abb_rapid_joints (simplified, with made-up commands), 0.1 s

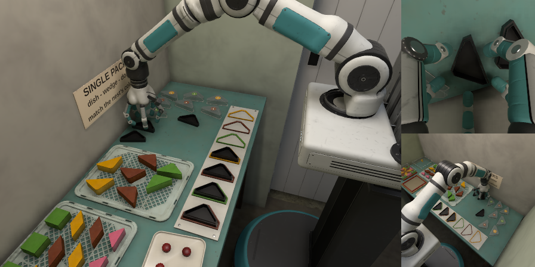R joints 1 58 69 0 52 -14, 725 -10 45, 0 0 -100, 98 22 0, 76, tips 0 -46 146, 43 -14 146, 27 37 147, -27 37 147, -43 -14 147. Torso joints 717. Base. Camera 234 736 662, 26 -74 -62, -94 -33 0
MoveAbsJ [1.0,58.5,69.4,0.1,52.2,-13.7], v10, fine, tool0;
g_MoveTo 75.8;
Set_thumb [0.0,-46.1,146.3];
Set_index [43.3,-14.3,146.4];
Set_middle [27.1,37.0,146.5];
Set_ring [-27.0,36.9,146.5];
Set_little [-43.3,-14.1,146.8];
Set_torso [716.9];
Set_base [0.0,0.0,0.0];

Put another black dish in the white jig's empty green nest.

MoveAbsJ [1.0,58.6,69.5,0.1,51.9,-13.7], v10, fine, tool0;
g_MoveTo 76.0;
Set_thumb [0.0,-46.2,146.3];
Set_index [43.4,-14.4,146.4];
Set_middle [27.1,37.1,146.4];
Set_ring [-27.1,37.0,146.5];
Set_little [-43.5,-14.0,146.7];
Set_base [0.0,-0.1,0.0];
